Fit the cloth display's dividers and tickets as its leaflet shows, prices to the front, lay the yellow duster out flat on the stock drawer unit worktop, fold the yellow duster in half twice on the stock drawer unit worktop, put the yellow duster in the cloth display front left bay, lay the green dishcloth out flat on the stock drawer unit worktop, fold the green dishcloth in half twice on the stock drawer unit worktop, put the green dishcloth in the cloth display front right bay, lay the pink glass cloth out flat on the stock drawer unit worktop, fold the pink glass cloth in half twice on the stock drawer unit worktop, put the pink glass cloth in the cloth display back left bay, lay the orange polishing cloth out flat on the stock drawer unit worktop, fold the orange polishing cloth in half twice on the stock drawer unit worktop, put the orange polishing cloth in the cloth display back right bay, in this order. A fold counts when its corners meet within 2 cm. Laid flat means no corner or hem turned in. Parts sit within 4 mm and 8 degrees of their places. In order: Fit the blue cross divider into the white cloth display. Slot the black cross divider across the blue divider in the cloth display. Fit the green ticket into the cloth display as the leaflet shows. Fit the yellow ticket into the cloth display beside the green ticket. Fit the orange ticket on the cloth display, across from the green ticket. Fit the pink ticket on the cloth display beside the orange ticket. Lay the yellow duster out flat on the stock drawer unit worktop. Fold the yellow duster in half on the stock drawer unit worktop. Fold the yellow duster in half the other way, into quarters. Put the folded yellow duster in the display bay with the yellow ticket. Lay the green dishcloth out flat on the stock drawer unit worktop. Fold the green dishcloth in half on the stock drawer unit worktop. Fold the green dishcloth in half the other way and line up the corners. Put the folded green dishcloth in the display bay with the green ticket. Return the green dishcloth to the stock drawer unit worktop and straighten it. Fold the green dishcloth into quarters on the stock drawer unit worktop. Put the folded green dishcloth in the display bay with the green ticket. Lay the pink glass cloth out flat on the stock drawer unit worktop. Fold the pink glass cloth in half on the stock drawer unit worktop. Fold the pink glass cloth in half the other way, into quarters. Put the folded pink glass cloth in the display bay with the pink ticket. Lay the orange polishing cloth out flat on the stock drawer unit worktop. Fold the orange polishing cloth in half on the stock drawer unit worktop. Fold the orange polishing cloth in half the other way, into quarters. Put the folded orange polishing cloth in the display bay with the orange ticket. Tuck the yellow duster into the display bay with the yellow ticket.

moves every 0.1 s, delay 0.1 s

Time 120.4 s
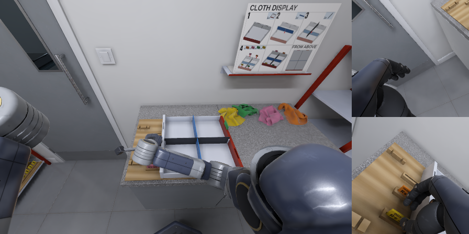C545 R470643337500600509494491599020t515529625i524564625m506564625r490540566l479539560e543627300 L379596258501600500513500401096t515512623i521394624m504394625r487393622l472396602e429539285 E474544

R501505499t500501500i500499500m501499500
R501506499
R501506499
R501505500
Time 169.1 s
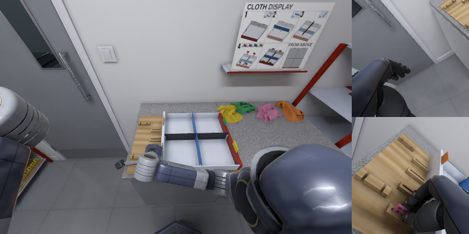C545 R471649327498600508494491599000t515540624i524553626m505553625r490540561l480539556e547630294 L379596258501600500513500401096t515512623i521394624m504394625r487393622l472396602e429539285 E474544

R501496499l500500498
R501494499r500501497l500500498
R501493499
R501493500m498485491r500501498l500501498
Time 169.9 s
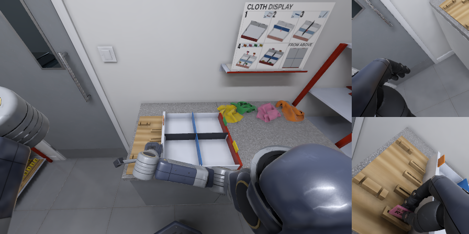C545 R471645327498600509494491599000t515540624i524552626m509554625r490541557l479541552e545629296 L379596258501600500513500401096t515512623i521394624m504394625r487393622l472396602e429539285 E474544

hold
hold
R500490499
R500479499
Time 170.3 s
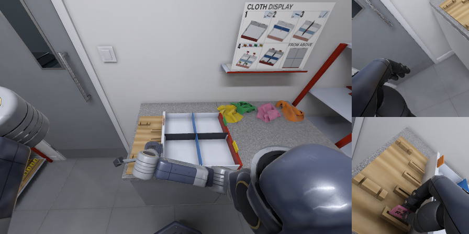C545 R471643327498600509494491599000t515540624i524552626m506554625r490542557l478541551e544629297 L379596258501600500513500401096t515512623i521394624m504394625r487393622l472396602e429539285 E474544

R501470500500499500500e490488521
R502468500500496500500
R503475501500491500500
R503484501500486500500
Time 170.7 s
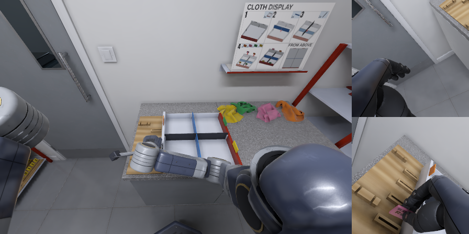C545 R472631328498600508487491599000t515540624i524552626m506554625r490542557l478541551e542625304 L379596258501600500513500401096t515512623i521394624m504394625r487393622l472396602e429539285 E474544

R504489501500484500500
R505491501500484500500
R505494502500484499500
R505498503501484499500e519500497
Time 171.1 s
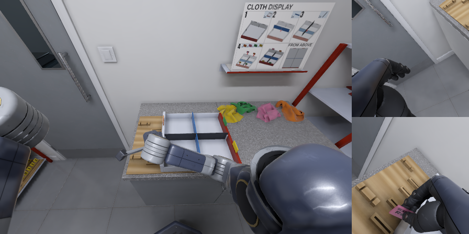C545 R473627329496600508466491594000t515540624i524552626m506554625r490542557l478541551e546625305 L379596258501600500513500401096t515512623i521394624m504394625r487393622l472396602e429539285 E474544

R505500504501484500500e521501495
R506499503501484500500
R506499503501484500500
R506499504501484500500
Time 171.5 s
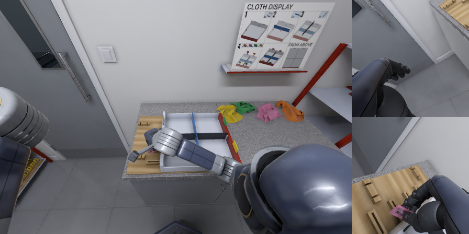C545 R475627331495600508442490581000t515540624i524552626m506554625r490542557l478541551e556625302 L379596258501600500513500401096t515512623i521394624m504394625r487393622l472396602e429539285 E474544

R506499504500484500500
R506499504501483499500
R505499504501484499500
R505499503501484500500
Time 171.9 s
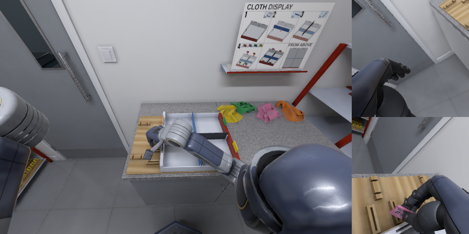C545 R477627332495600508425490566000t515540624i524552626m506554625r490542557l478541551e561625300 L379596258501600500513500401096t515512623i521394624m504394625r487393622l472396602e429539285 E474544

R505500503501484500500e514494502
R506500503501484499500
R506499504500484499500
R506499504500484500500t507536480m499483490r500501499
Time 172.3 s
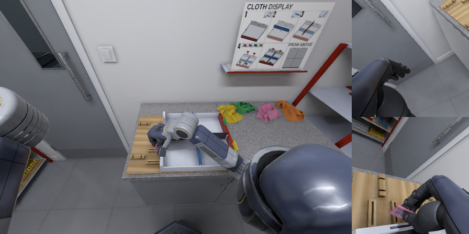C545 R479627335494600508410491543000t515540624i524552626m506554625r490542557l478541551e568621302 L379596258501600500513500401096t515512623i521394624m504394625r487393622l472396602e429539285 E474544

R505499503501484500500
R505499504501484500500
R505499504501484500500
R506499504501484499500
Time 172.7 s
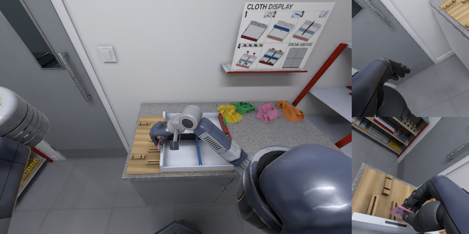C545 R481626337492599507402491519000t514540624i524552626m504554625r490543556l478541551e571618304 L379596258501600500513500401096t515512623i521394624m504394625r487393622l472396602e429539285 E474544

R505501503502484499500
R504505502503485500500
R503509501502490500500
R501511499501496500500
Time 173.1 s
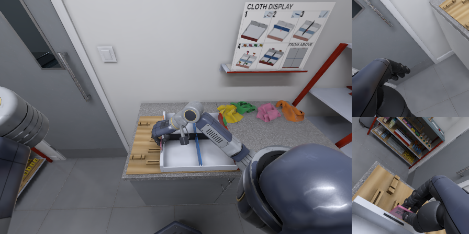C545 R483629338491599509400491498000t514540624i524552626m504554625r490543556l478541551e573617305 L379596258501600500513500401096t515512623i521394624m504394625r487393622l472396602e429539285 E474544

R500508498501499500500
Re502498500
hold
hold
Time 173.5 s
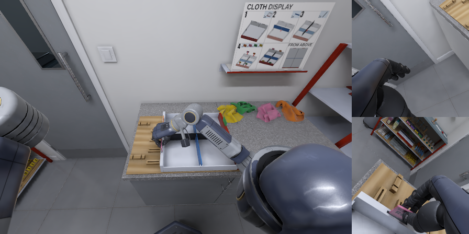C545 R483631338491599509400491497000t514540624i524552626m504554625r490543556l478541551e573617304 L379596258501600500513500401096t515512623i521394624m504394625r487393622l472396602e429539285 E474544

hold
R501500499500502500500
R501500499500503501500
R501500499500504501500i494479489
